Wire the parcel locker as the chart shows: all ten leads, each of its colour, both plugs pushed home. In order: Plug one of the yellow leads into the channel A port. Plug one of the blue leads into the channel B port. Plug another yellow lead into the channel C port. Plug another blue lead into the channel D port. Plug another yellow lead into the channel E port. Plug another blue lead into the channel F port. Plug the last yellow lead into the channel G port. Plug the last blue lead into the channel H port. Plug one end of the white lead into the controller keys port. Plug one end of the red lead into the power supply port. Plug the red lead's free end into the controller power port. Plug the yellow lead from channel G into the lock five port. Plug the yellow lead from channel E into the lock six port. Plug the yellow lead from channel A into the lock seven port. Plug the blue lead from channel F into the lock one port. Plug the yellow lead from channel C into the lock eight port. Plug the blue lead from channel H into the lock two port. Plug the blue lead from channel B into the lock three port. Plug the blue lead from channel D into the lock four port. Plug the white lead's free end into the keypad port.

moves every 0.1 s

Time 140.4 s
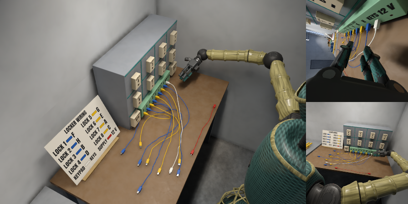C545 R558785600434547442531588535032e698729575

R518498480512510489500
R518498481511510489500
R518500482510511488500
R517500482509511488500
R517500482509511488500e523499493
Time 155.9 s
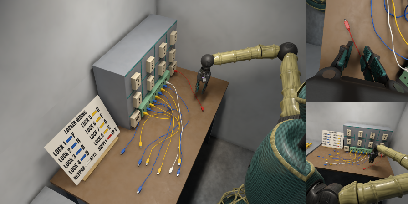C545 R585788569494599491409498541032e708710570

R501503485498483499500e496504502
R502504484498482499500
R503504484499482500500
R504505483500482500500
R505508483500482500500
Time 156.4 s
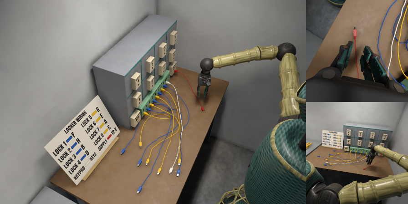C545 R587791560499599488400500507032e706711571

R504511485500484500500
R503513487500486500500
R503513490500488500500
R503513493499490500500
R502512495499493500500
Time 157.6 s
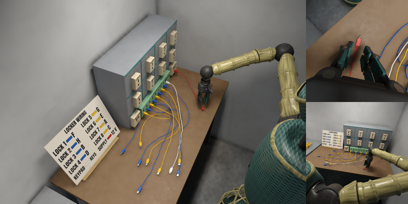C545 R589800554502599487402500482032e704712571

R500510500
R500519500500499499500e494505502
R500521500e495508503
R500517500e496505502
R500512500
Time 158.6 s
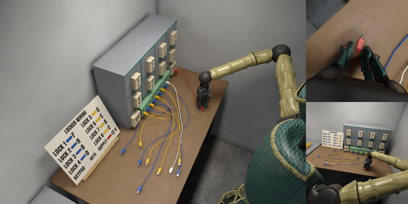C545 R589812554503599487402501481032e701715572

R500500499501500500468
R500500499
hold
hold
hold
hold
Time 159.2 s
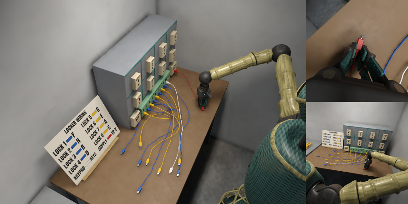C545 R589812554503599488402501481014e700715572

R500486499500502500500
R500472500500504500500
R499469500500510500500
R498473501500516500500e508499498
R496478505500518500500e506499498
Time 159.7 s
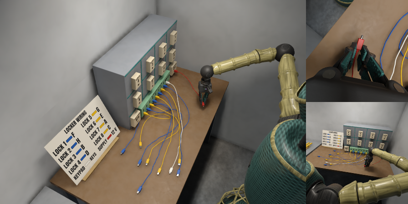C545 R588799555500599488400500500014e705713571

R495481508499519500500
R493484509499519499500
R492488510500519499500
R491492512501519500500
R491494514501518500500
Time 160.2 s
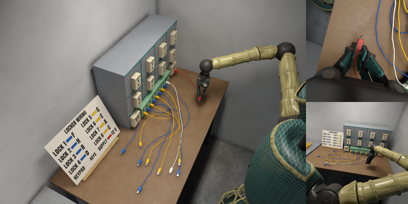C545 R584792561496599488407501536014e705710570

R490495514500518500500
R490496513500519500500e496499501
R490497513501519500500
R491498514501519501500
R491499513500519500500
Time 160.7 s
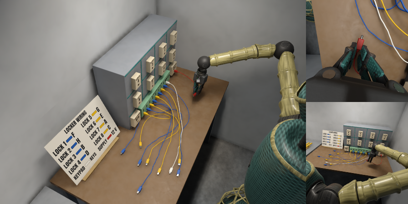C545 R579791569492599490426501567014e702708570

R490499513500519500500
R490500513501518500500
R491500514501519500500
R490500514500519500500
R490500514500519501500e492498500
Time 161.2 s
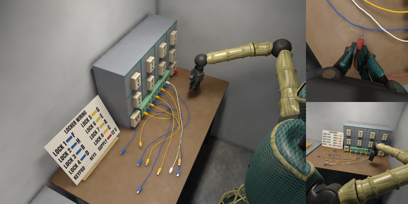C545 R574791577490599494454501589014e696704570

R490501514500519501500e492499500
R490501515501518500500e489496500
R489500516501518500500e487495500
R488501516500519500500
R488502517500519500500
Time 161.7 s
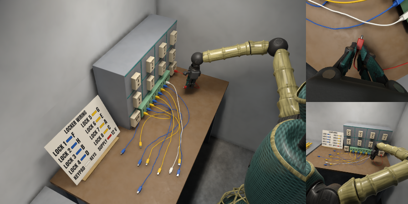C545 R568792586488599498489501599014e690702570

R487502518501519500500
R487502520501519500500
R486502521501519500500
R484504523501518500500e478500500
R482507525501518501500
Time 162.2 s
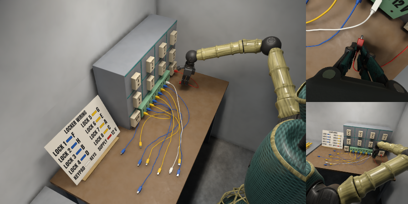C545 R559794598489599503524500597014e679699569

R481512527500517501500
R481515526500515500500
R480514521501511500500
R479509517501506500500
R481503512501503501500e478506499
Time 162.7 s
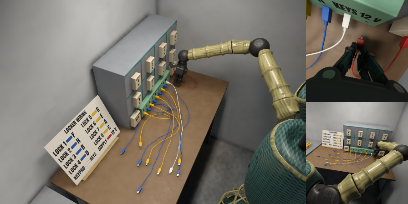C545 R548801610490599505544500590014e662701569

R485500507e485506500
R492500503
hold
hold
hold
hold
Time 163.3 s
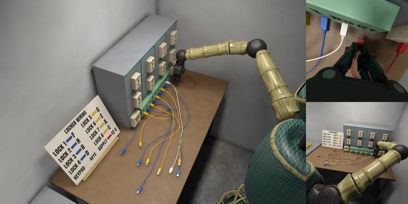C545 R545801612489599506545500589014e658703568

hold
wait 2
R495499502500500499500
R490500504
R489500504
R492499503
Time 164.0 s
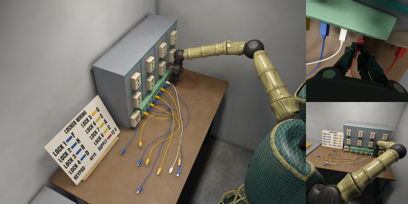C545 R542801613490599505545500589014e654704568

R496499501
hold
hold
R497499502
R494499503
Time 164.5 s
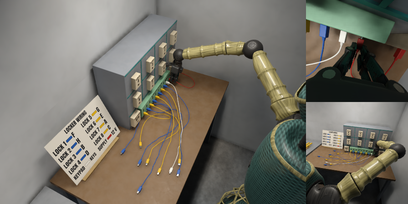C545 R542801614490599505545500590014e652704567

R493499503
R492499504
hold
hold
R498499501
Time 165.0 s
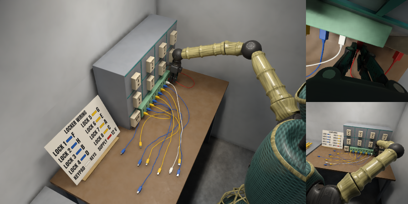C545 R540801614491599505545500590014e650705567

R500499500
R500499499
R500499499
hold
hold
R499499499500500500518
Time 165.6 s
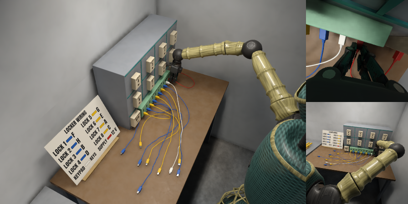C545 R540801614490599505545500589014e651704567

hold
hold
hold
hold
hold
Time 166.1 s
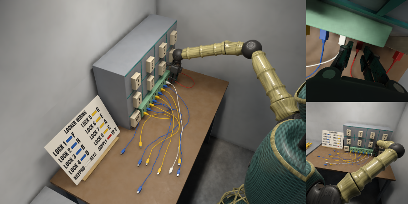C545 R540801614490599505545500589032e651704567

hold
R503489498
R507478496e513491500
R515470492500499500500e523488501
R521469486500497500500e531485500
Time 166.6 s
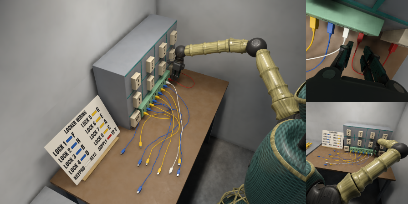C545 R545791612490599505544500590032e657700567

R521478472500493500500e533486500
R517489458500490500500e530489500
R509496450500488500500e521491499
R502498447500486499500e512492498
R499499447500485499500e506494498
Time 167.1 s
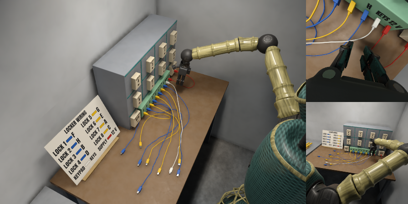C545 R551787588489599504524499597032e671694567

R498500447499485500500
R498499449499484500500
R498499450499483500500e498496498
R497500451499483500500e496498499
R496500453499482500500e494498499
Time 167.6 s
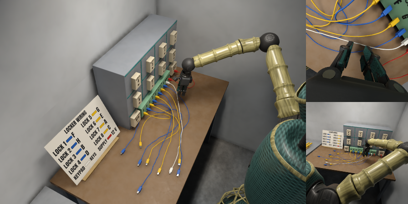C545 R550787561488599500493499600032e672691566

R496500453499482500500e492497498
R497500454500483499500e490497497
R496500454500482500500e489497497
R496500455499482500500e488497497
R496500456499482500500e486497497
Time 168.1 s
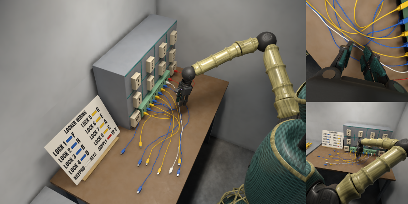C545 R548787536489599496460499592032e666689564

R496500456499482500500e484497497
R496500456499483500500e483497496
R496500455500483500500e481497495
R496501455500482500500
R496501455499482500500
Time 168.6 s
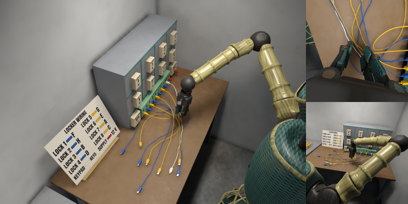C545 R546787511491599493431499573032e656686561

R496500454499483500500
R496500454499483500500e475498492
R496502453499483500500e473500492
R496503453500483500500e470499489
R496502451500484500500e468497486
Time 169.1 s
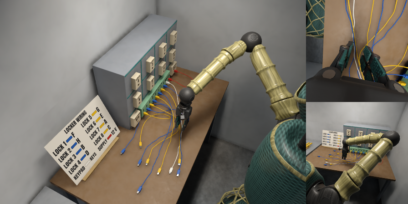C545 R544788485494599490412499547032e640684555

R496503449499484500500e467498485
R496505449499485500500e466498483
R496507450499487500500e465499482
R496509454499489500500e466501482
R497512459499490500500e468503482
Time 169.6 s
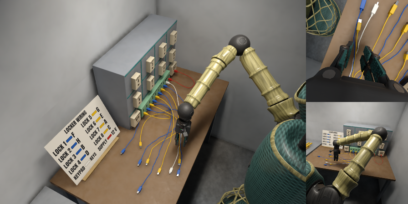C545 R542792458497599488403500523032e621683545

R498516469500492500500e473506486
R499519478500495501500
R500517486499497501500
R500513491
R500507495
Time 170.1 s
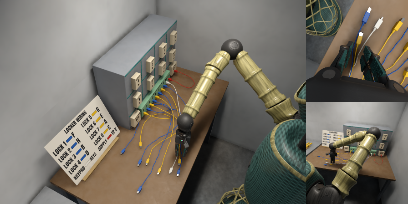C545 R542800449498599488401500516032e610686539

R500502498500500500500
hold
hold
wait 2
R500509499502500500489
R499518498504500499500e484503489
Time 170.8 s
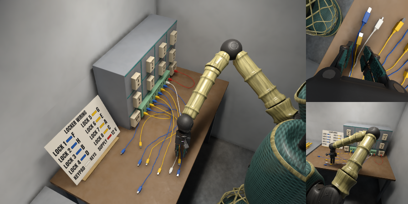C545 R542802449498599489401499516032e608686537

R498520497505500499500e482503487
R499516497505500499500e484501486
R500512498
R500509499
R500506500
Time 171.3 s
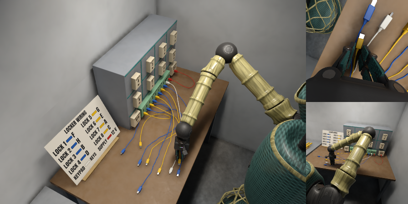C545 R541810448499600495401500516021e601687532

R501504500
hold
hold
R500500500500500500479
hold
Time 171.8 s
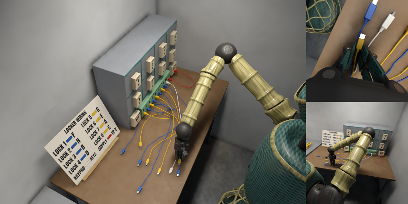C545 R542811448499600495401500516021e601688532

hold
R500499499
hold
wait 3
R500500500
R500501500
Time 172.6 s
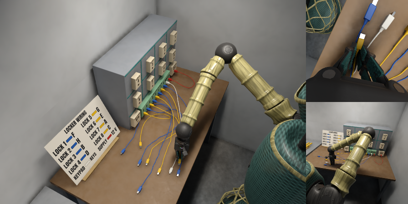C545 R542811447499600495401500516014e601687532

hold
hold
R500485502
R501469506501502500500e517485506
R504464520500505500500
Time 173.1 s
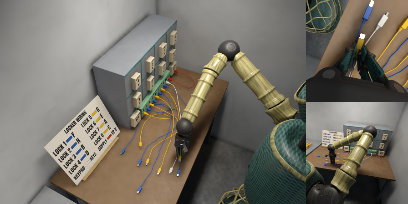C545 R542803450499600495402499518014e605684533

R505469536500508500500
R505476546499510500500e542493526
R506481550500512500500e543498527
R507484551500513499500e542499524
R506486551500514499500e541499521
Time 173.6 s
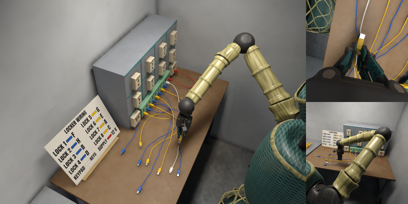C545 R545791476498600494408500538014e628681547

R506487551500515500500e539500518
R506489551501515500500e538501517
R506489551501516500500e536501514
R506489550500517500500e534502512
R506489549500517500500e533502511
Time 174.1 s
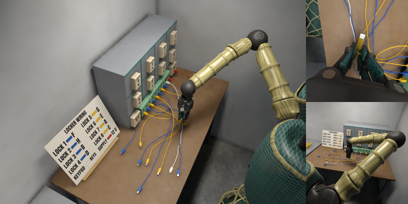C545 R548785504495600494424500565014e649682557

R506490548500517500500e530503509
R506491548501517500500e528503507
R505491547501517500500e526503506
R506491547500518500500e524503506
R505490548500518500500e523503505
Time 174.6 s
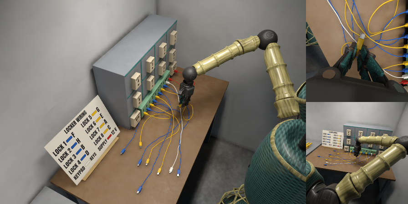C545 R552779531493600495449501586014e665684562

R506491547501518500500e520504504
R506492547501518500500
R505491547501517501500
R505491547501517500500e514503503
R506491548501517500500e512504503
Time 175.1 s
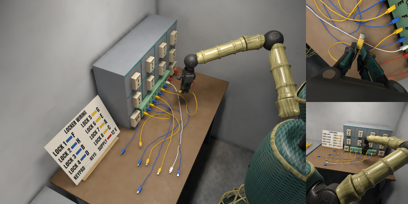C545 R555775558492600498481500598014e675687564

R506491549501517500500e511503502
R506491549501517501500e509503501
R506491549501517501500e507502501
R506491549501517500500e504502501
R506491551501516500500e501502501
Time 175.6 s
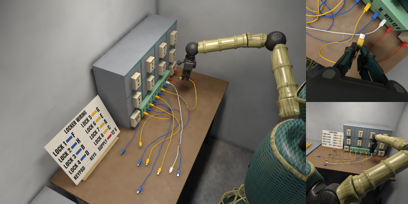C545 R558770586491600501513500599014e680689565

R506492551501515500500e499503501
R506491552501514500500e497503501
R507492552501513500500e494503501
R507493552501512501500e492504502
R505496549501510501500e489505502
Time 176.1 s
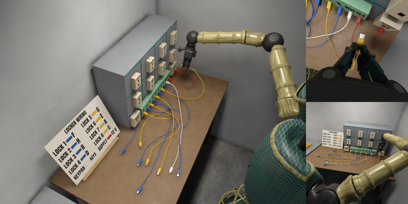C545 R562766615490599503537501593014e678691566

R502498544501508500500e485506502
R495499536501506500500
R487500526501504500500
R484499516
R485499508
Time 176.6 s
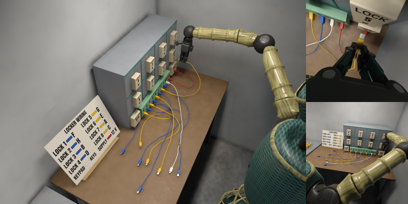C545 R558766631491600504545500589014e666694566

R491499502
R497499500501500500500
hold
hold
hold
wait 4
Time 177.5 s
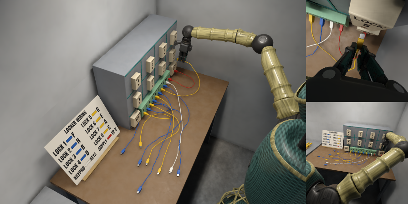C545 R556766631491599505545500589014e664694566

R499499498
hold
hold
hold
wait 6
R496499501
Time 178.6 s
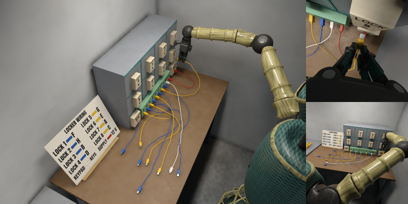C545 R556766631491599505545500589014e664694566

R491500503
R489500503
R492499503501500501500
R496499502
hold
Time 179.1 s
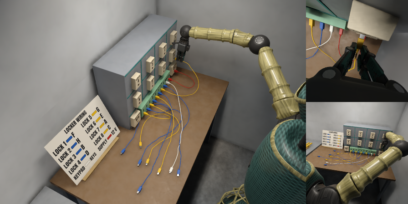C545 R553766633491599505545500589014e659695565

hold
R496498501
R494498503
R491497504
R489497505
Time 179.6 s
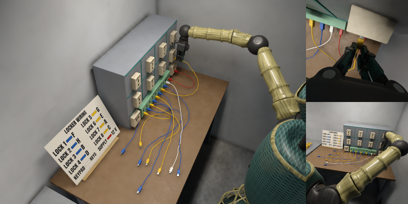C545 R552766633492600504544500590014e656695565

hold
R493499502
hold
hold
R497499500
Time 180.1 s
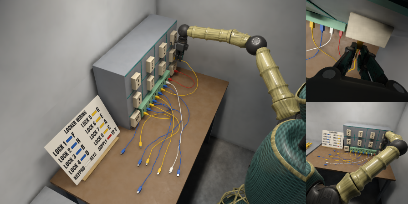C545 R550766634492600504545500589014e654695564

R500499499e510501503
hold
R500499499
hold
hold
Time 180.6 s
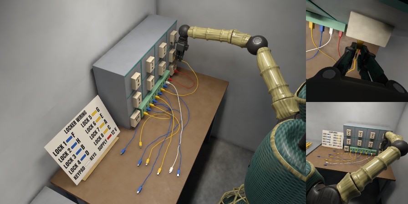C545 R550766634491599505545499589014e656695565

R499499499500500501518
hold
hold
hold
hold
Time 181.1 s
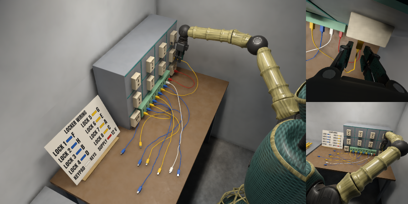C545 R550766634490599505545500589032e656695565

hold
hold
R503488498
R507478496
R516472490
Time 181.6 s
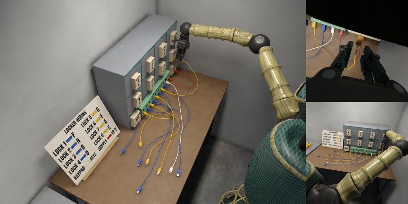C545 R553760633490599505545500589032e659693565

R527473484
R537479479500499499500e548489500
R541489474500499499500e554494501
R532498464501499499500e548496499
R520502454501499498500e537496497
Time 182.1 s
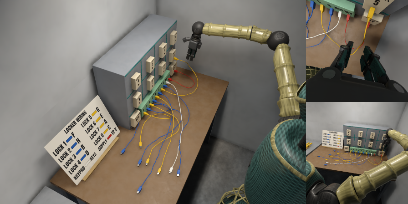C545 R571753618490599507544498590032e684688564

R508505448501498497500e524495496
R501506445501498497500e514493496
R496507445502498497500e507491495
R495508446502497497500e501490495
R494509448501496497500e496489495
